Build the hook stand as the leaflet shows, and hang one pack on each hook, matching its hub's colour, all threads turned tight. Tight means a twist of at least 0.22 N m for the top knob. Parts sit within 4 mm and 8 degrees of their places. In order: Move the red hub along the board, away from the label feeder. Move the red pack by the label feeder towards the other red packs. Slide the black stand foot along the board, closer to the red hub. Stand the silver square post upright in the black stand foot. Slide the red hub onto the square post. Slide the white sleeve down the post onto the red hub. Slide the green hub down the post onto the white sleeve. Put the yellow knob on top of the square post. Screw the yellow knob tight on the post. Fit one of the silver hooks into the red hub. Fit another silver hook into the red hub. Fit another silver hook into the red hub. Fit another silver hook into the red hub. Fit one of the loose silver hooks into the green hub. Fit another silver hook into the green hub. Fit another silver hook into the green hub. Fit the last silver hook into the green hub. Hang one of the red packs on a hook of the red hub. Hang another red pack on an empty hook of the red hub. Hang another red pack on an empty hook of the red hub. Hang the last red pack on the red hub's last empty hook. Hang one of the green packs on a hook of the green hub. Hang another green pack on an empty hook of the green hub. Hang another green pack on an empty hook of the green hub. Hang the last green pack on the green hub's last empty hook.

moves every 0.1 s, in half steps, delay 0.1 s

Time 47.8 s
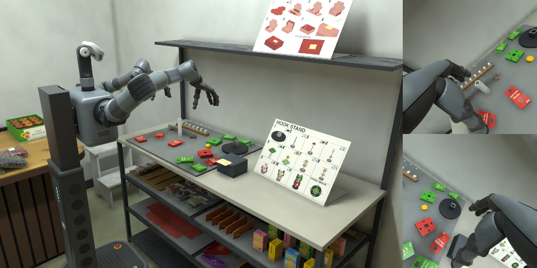C520 R504616665500600500579499562096t517487622i529606624m506607625r482607621e445571567 L438626748500600500422500437096t517513622i529394623m506393625r482393621e347619771

hold
R500496500 L500498500
R500490500e500490500 L500490500e500490500
R500480500e500480500 L500480500e500480500
R498472499e500470500 L500470500e500470500
R498462499e500464500 L498462499e500464500
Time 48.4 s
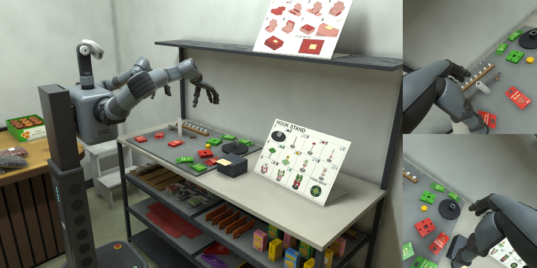C520 R504612665500600500579499562096t517487622i529606624m506607625r482607621e444568568 L438622748500600500422500437096t517513622i529394623m506393625r482393621e347615771

R500454500e500458500 L498454499e500458500
R500448500e499454502 L500448500e503454500
R500452500e499456502 L500452500e502454501
R500458500e500460500 L500458500e500458500
R500460500e500460500 L500460500e500460500
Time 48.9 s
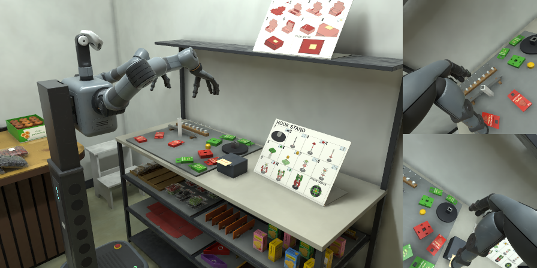C520 R504599665500600500579499562096t517487622i529606624m506607625r482607621e444556568 L438609748500600500422500437096t517513622i529394623m506393625r482393621e347603771

R500458500e500458500 L500458500e500460500
R500458500e500458500 L498458499e500458500
R500460500e500458500 L498460499e500460500
R497458500e500458500 L500460500e500460500
R497456500e500458500 L500456500e500458500
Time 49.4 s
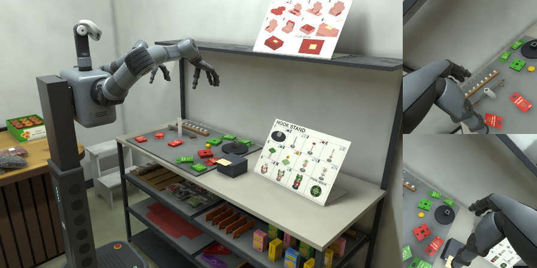C520 R504588665500600500579499562096t517487622i529606624m506607625r482607621e444545568 L438598748500600500422500437096t517513622i529394623m506393625r482393621e348592771

R500458500e500458500 L500458500e500458500
R500460500e500458500 L500458500e500458500
R500458500e500458500 L500458500e500458500
R500460500e500460500 L500460500e500458500
R500460500e500460500 L500460500e500460500
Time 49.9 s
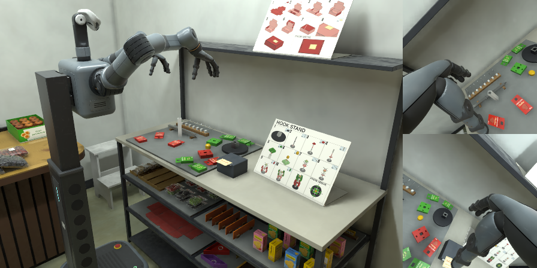C520 R504576665500600500579499562096t517487622i529606624m506607625r482607621e444533568 L438586748500600500422500437096t517513622i529394623m506393625r482393621e348580771

R500458500e500460500 L500460500e500460500
R500460500e500460500 L500460500e500460500
R500462500e500460500 L498462499e497460500
R500462500e500460500 L498460499e498460499
R500460500e500460500 L500460500e500460500
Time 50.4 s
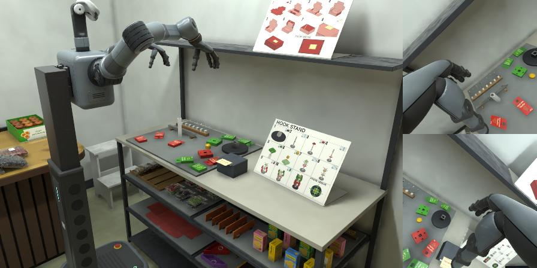C520 R504566665500600500579499562096t517487622i529606624m506607625r482607621e444522568 L438576748500600500422500437096t517513622i529394623m506393625r482393621e347569771

R498460499e500462500 L500460500e500462500
R498460499e500462500 L500462500e500462500
R500466500e501462498 L500466500e497464500
R500474500e503464500 L500474500e494466501
R500484500e501476498 L500484500e496478499
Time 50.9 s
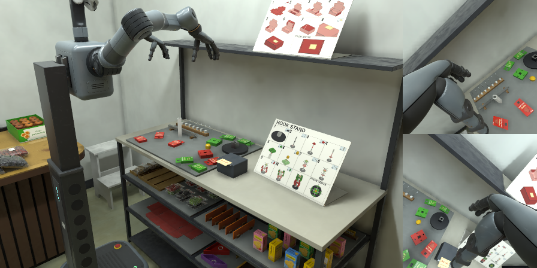C520 R504556665500600500579499562096t517487622i529606624m506607625r482607621e444512568 L438566748500600500422500437096t517513622i529394623m506393625r482393621e347559771

R500492500 L499492502
hold
hold
hold
hold
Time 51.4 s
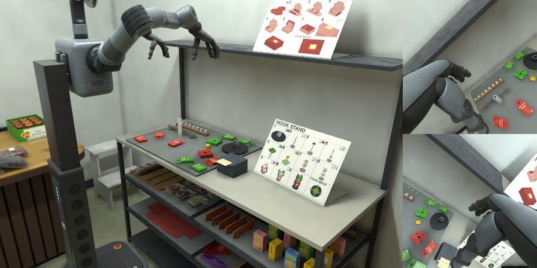C520 R504555665500600500579499562096t517487622i529606624m506607625r482607621e445511568 L438565748500600500422500437096t517513622i529394623m506393625r482393621e347558771

hold
B500500495
B501500487
B502500476
R502500497 L502500497 B503500466
B504500457
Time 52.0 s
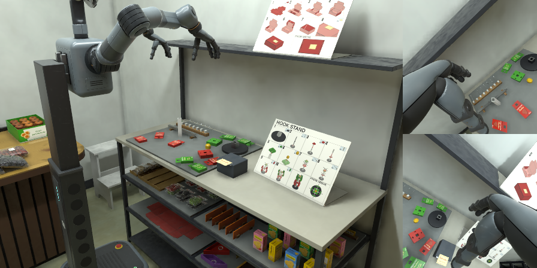C520 R506555656501600500582499557096t517487622i529606623m506607625r482607621e440511563 L444565743500600500419500442096t517513622i529394623m506393625r482393621e355558772

L504500495 B505500449
R501500496 B505500442
L501498498 B505500436
L500498497 B506500431
B506500426
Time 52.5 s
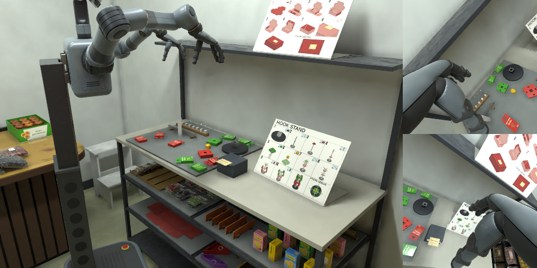C520 R507555623501600500593499537096t517487622i529606623m506607625r482607621e423512546 L467565722500600500408500461096t517513622i529394623m506393625r482393621e386558769

R500500497 B507499421
B507499418
B507499418
B507499418
B507499419
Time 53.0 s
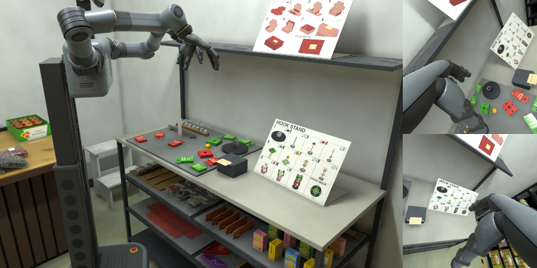C520 R498555580501600500600499508096t517487622i529606623m506607625r482607621e394512532 L489565686500600501400500490096t517513622i529394623m506393625r482393621e426558756

B507499421
B506499425
B506499429
B506499435
B505500442
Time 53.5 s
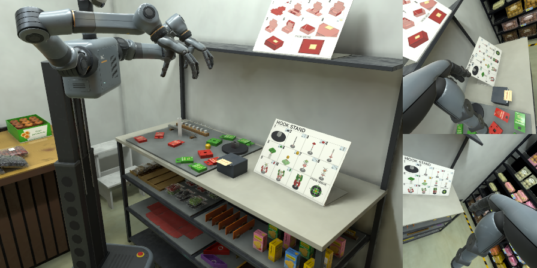C520 R478555544501600500598499480096t517487622i529606623m506607625r482607621e365512527 L498565649500600501402500518096t517513622i529394623m506393625r482393621e457558733

B504500449
R499498504 B504500456
R499498504 L499500504 B503500465
B502500474
R502500504 B501500484
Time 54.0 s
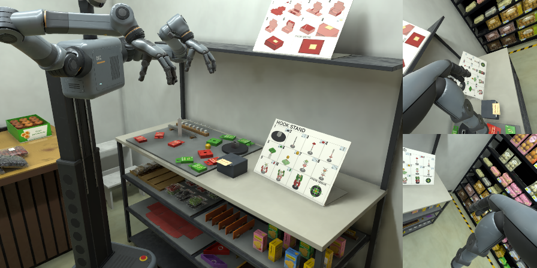C520 R463555528501600500594499466096t517487622i529606623m506607625r482607621e349512527 L499565628500600501406500533096t517513622i529394623m506393625r482393621e471558718

L501498506 B501500493
R502498504
hold
hold
hold
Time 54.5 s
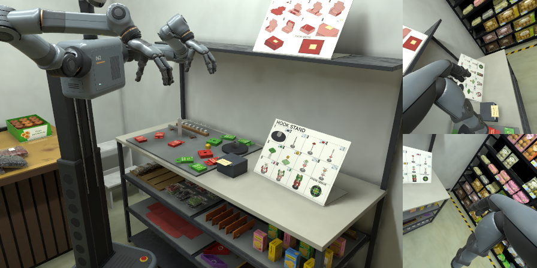C520 R462555527501600500593499464096t517487622i529606623m506607625r482607621e348511528 L499565627500600500406500534096t517513622i529394623m506393625r482393621e472558717

hold
hold
B504500496
B513500489
B523500481
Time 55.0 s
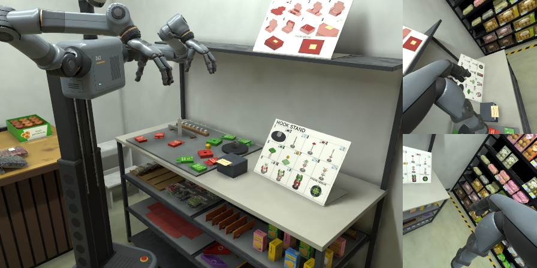C520 R462555526501600500593499463096t517487622i529606623m506607625r482607621e349511527 L500565625501600500406500535096t517513622i529394623m506393625r482393621e475558715

B533499473
L513506490 B541499466
R508506489 B548498460
B554498457
B559497453
